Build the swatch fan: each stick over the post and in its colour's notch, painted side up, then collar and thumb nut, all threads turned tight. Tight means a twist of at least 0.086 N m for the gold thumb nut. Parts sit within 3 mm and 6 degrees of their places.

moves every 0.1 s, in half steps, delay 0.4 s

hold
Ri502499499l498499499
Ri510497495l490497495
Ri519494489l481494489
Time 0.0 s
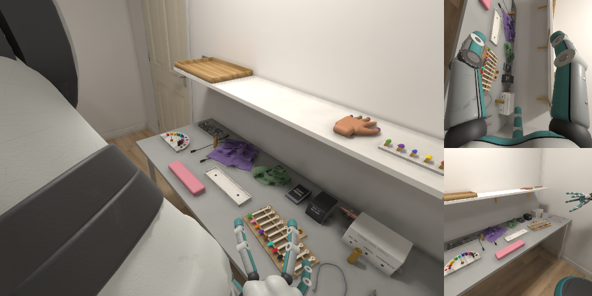C534 R527606311512528595591458501158t500410647i585472647m553573647r447573647l415472647e471501268

Ri518494489l482494489
Ri516495489l484495489
Ri512496490l488496490
hold
Ri505499496l495499496
Ri502500499l498500499
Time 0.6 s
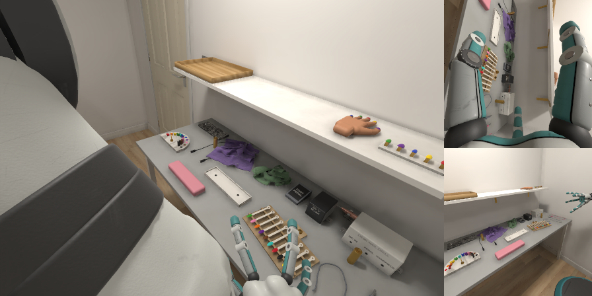C534 R527606311512528595591458501158t500410647i600467639m553573647r447573647l400467639e471501268

Ri501500500l499500500 B501503500
B505509500
B509519500
B514529500
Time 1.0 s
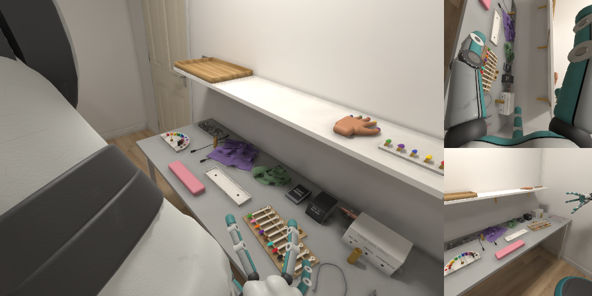C534 R527606311512528595591458501158t500410647i612464629m553573647r447573647l388464629e471501268

R497498507 B518538500
B522545500
R499500503 B524551500
B527555500
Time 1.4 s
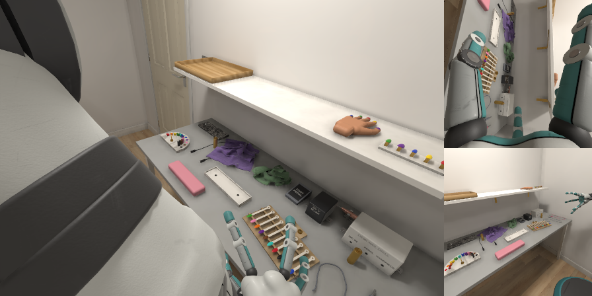C534 R526606316512528595591459501158t500410647i613464629m553573647r447573647l387464629e468501276

B528559500
B529561499
B529561499
B529559500
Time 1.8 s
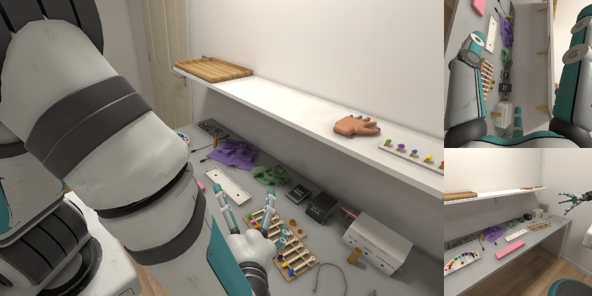C534 R519606338512528595591458501158t500410647i613464629m553573647r447573647l387464629e461501299

B527556500
B525552500
B522546500
B519539500
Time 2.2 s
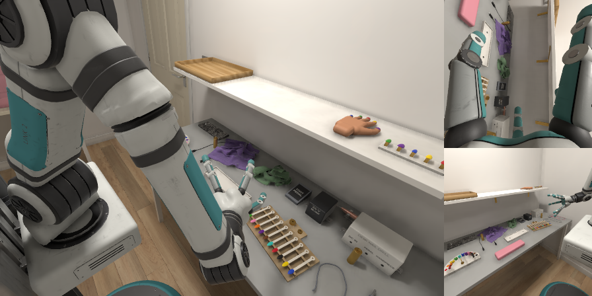C534 R510606366512528595591458501158t500410647i613464629m553573647r447573647l387464629e453501326

B515531500
B511522500
B506513500
hold
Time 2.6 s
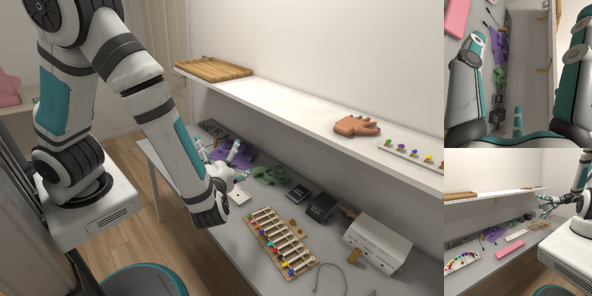C534 R503606389512528595591458501158t500410647i613464629m553573647r447573647l387464629e446501348

hold
hold
hold
hold
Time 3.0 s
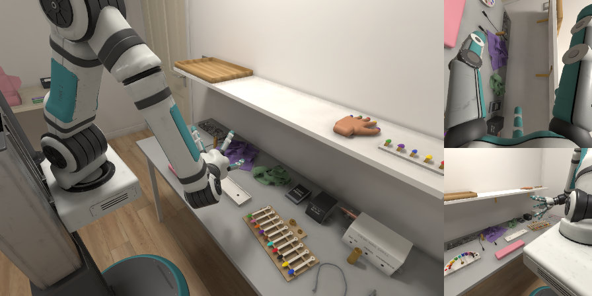C534 R500606398512528595591458501158t500410647i613464629m553573647r447573647l387464629e444501355

R496514500492498510500t500501500m499499500r501499500
R492534495485498521500t500505500m497496500r503496500
R489556490475496531500t500508500m496494500r504494500
R488570484465498539500t500510500m494492500r506492500
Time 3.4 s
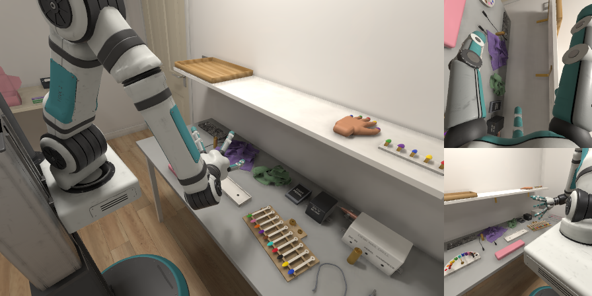C534 R501606397512528595591458500158t500410647i613464629m553573647r447573647l387464629e444501355

R491580475456500543500t500510500m494492500r506492500
R493584464449504542500t500508500m494491500r506491500
R503584453446510537500t500506500m494491500r506491500
R513580446444514531500t500505500m494491500r506491500
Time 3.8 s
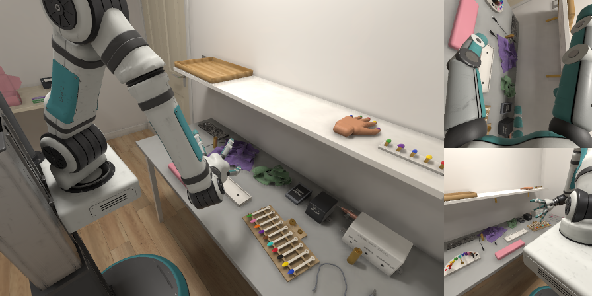C534 R499615396504542591597476507151t500416647i613464629m549568647r451568647l387464629e446502355

R526572441441518523500t500506500m494491500r506491500
R538564437440522515500t500507500m493491500r507491500
R553554438444526505500t500507500m493491500r507491500
R564544440447528496500t500508500m493491500r507491500
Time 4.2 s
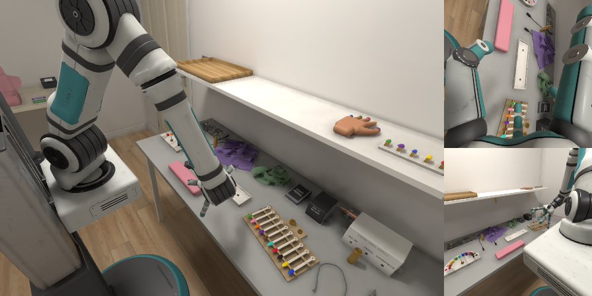C534 R498634386491571569600508505127t500427647i613464629m542557647r458557647l387464629e451505357

R577532446454528487500t500508500m493491500r507491500
R585520455458528479500t500508500m493491500r507491500
R592510465467528474500t500508500m493490497r507490497
R595502477473526470500t500509499m493490492r507490492
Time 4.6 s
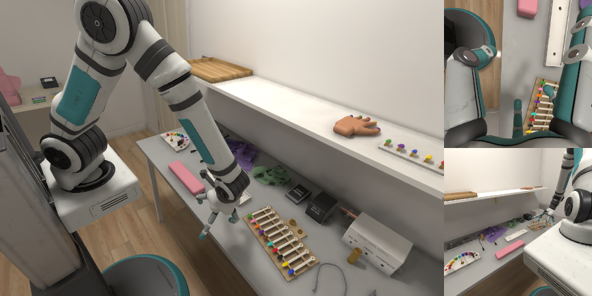C534 R508649372492593536597515482105t500435647i613464629m534547647r466547647l387464629e456507360

R590494488482522469500t500510500m493490489r507490489
R577490498489516472500t500511499m494491488r506491488
R556488502495512477500t500511495m494492492r506492492
R535492506496508483500t500511491m494492496r506492496
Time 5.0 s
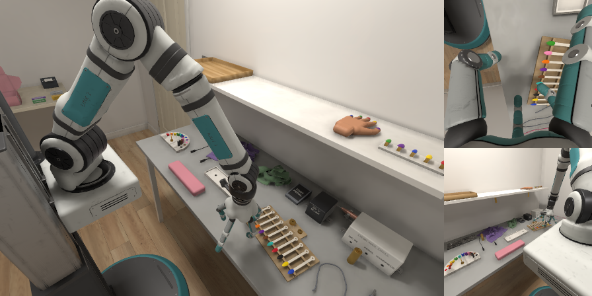C534 R528653362512599509592493461080t500444647i613464629m526536646r474536646l387464629e460510363

R516494502t500511489m494491499r507491499
Rt500511491m493491500r507491500
Rt500511494m493491500r507491500
Rt500509497m497496500r503496500
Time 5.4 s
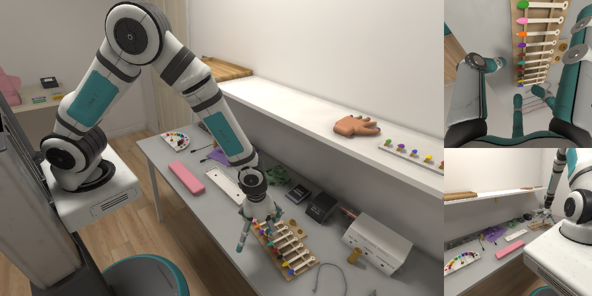C534 R543652362530595499584473452053t500458644i613464629m518525633r482525633l387464629e462511365

Rt500507499m497496500r503496500
Rt500505500
Rt500505500
R496496498t500505500
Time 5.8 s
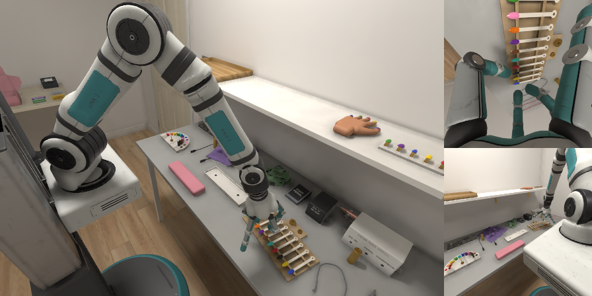C534 R545651362532595498583471452027t500472633i613464629m511515633r489515633l387464629e462511366

Rt500505500
R497498499t500505500
Rt500501499m499499499r501499499
Rt500502498i498500502m498497498r502497498l502500502
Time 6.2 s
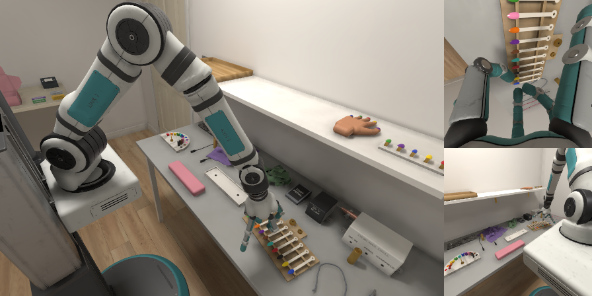C534 R545651362532595498583471452018t500479633i613464629m509512633r491512633l387464629e462511366

Rt500502500i500499500m500500499r500500499l500499500
Rm501501500r499501500
Rt500501501i501500499l499500499
hold
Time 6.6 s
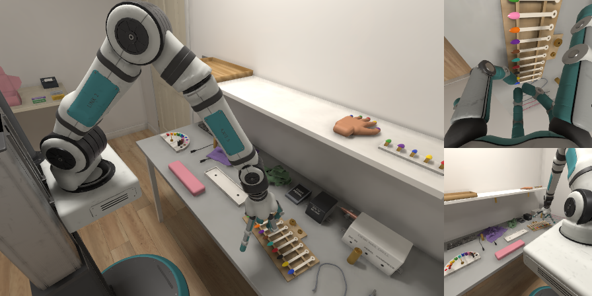C534 R545651362532595498583471452013t500483632i612464630m508511632r492511632l388464630e462511366

hold
R506502498501506502500
R516508499503512505500i502499498l498499498
R527514497504518509500
R534518497503522512500
R537520498504524514500i501500499l499500499
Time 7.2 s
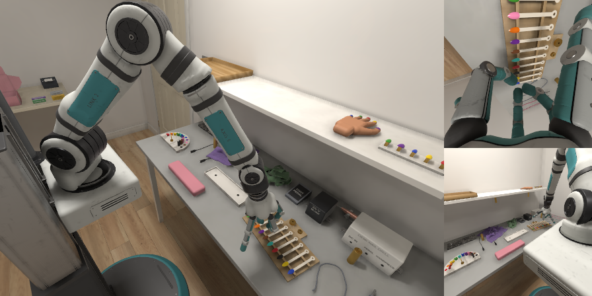C534 R545651362532595498583471452014t500485632i611464631m509512632r491512632l389464631e462511366

R538520500506524513500
R538520500506524513500
R537520498506524513500
R536520496505524511500
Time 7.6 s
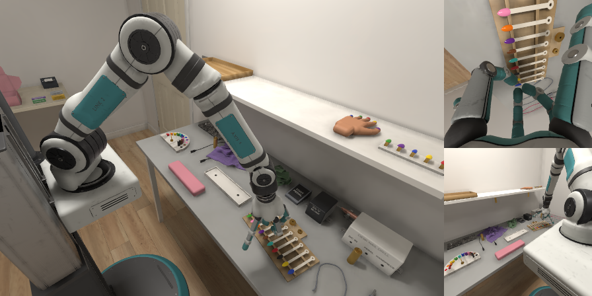C534 R551655361524597497577479439014t500485632i613463629m509512632r491512632l387463629e470518366

R536520496503526512500i502499498l498499498
R532524498504526514500
R526528500506524513500
R518532498504520509500i501500499l499500499
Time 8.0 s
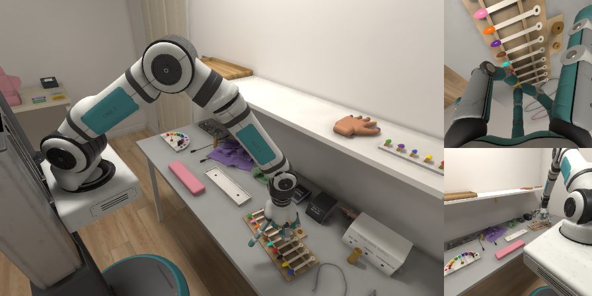C534 R559660361513599498566489425014t500485632i611464631m509512632r491512632l389464631e478528365

R512534497503518508500
R506534498
R500530500
R498516501
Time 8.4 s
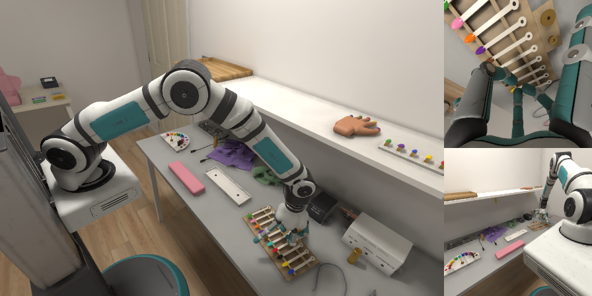C534 R566666361503600499551498414014t500485632i613463629m509512632r491512632l387463629e485540365

R498502501i502499498l498499498
R498496501500500500500
hold
Ri501500499l499500499
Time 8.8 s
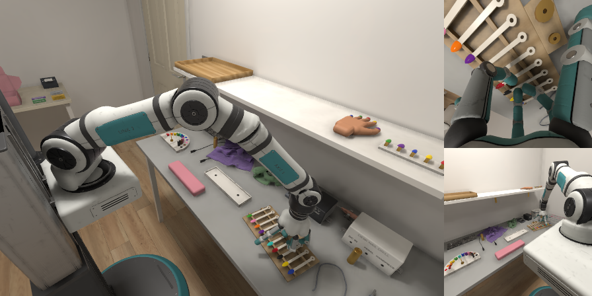C534 R567673360500600500546500411014t500485632i611464631m509512632r491512632l389464631e488546364

hold
hold
hold
hold
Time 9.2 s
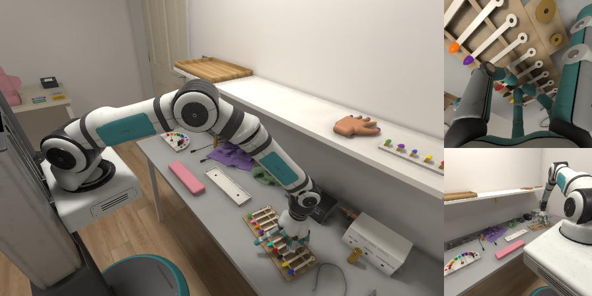C534 R567673361500600500546500411014t500485632i612464630m509512632r491512632l387464629e488546364

R500510500i502499498
R502522499
R500526500
R500520500i500500499
R497512499
hold
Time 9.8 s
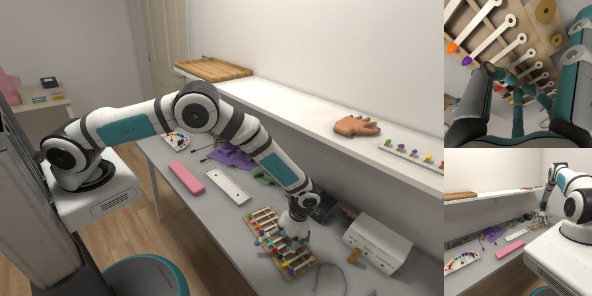C534 R568676360500600500546500411014t500485632i612464630m509512632r491512632l387463629e489549364

hold
Ri500500501
hold
Ri500500501
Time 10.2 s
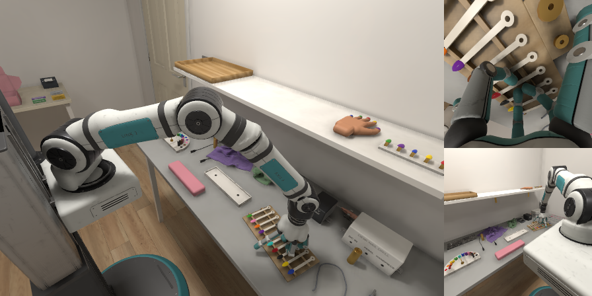C534 R568679360500600500546500411014t500485632i612464629m509512632r491512632l387463629e490551364

Rt500503500m498497500r502497500
Rt500505500m497496500r503496500
hold
Rt500505500i501500499m497496500r503496500
Rt500501500m497496500r502498500
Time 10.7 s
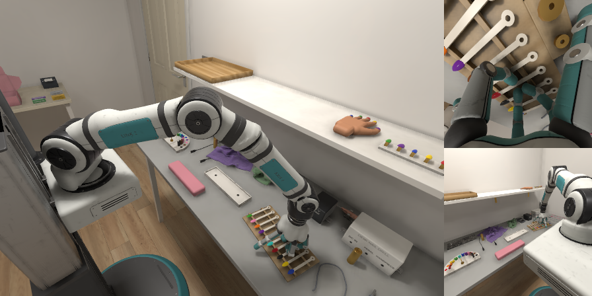C534 R568679360500600500546500411014t500485632i613463629m509512632r491512632l387463629e490551364

Rt500502498i500500499m499499498r501498498l502500501
R498496501i499500501m499499497l504501503
R498488501i498500501l506502505
R497480499i499500501
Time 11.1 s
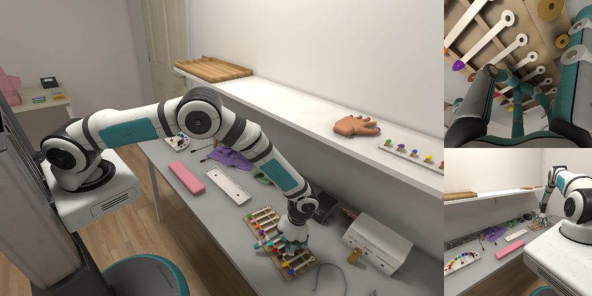C534 R568679360500600500546500411006t500489634i611464631m507509634r493509634l387463629e490551364

R497478499
R497478499i497501503l503501503
R498478501i499501501l503501503
R498482501
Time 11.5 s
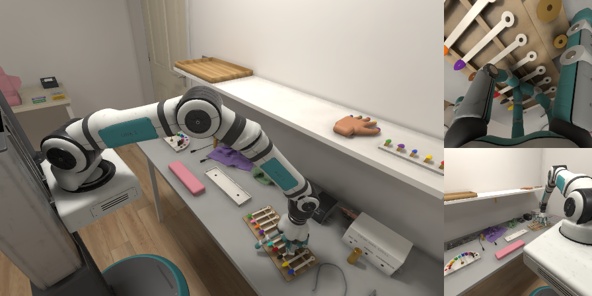C534 R568677360500600500546500411007t500489633i609465633m507509633r493509633l392465633e489549364

hold
Ri499500500l500500499
R497498499
Ri498500501l500500499
